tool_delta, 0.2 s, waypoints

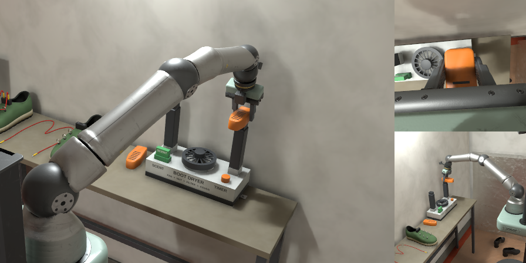R 220 682 1454, 13 96 26, 90 0 -44, 46. Base. Camera 975, 5 46 89, 100 -10 0

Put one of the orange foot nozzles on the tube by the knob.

R499500502500500500490 B500500500
